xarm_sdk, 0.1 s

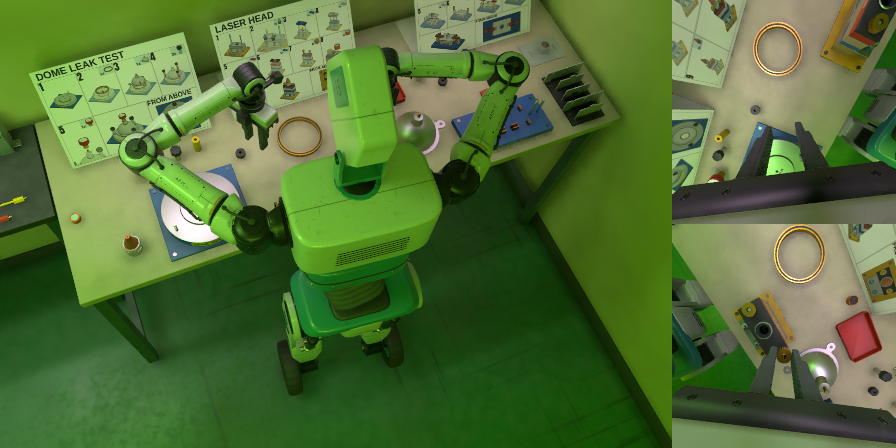R 363 -162 1038, 0 -1 -100, 85 -52 1, 25. L 391 167 1043, 0 0 -100, -80 -60 0, 40. Base. Camera -540 285 2506, 39 -16 -91, -28 -96 5
right.set_servo_cartesian([363.5, -162.4, 1037.9, 179.6, 0.4, 58.6])
right.set_gripper_position(166)
left.set_servo_cartesian([391.2, 167.0, 1043.4, 179.8, 0.1, -53.1])
left.set_gripper_position(263)
base.move(0.0, 0.0, 0.0)

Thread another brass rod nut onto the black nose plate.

right.set_servo_cartesian([360.6, -156.9, 1039.3, 180.1, 0.1, 59.8])
right.set_gripper_position(84)
left.set_servo_cartesian([391.2, 166.7, 1043.5, 179.8, 0.1, -53.0])
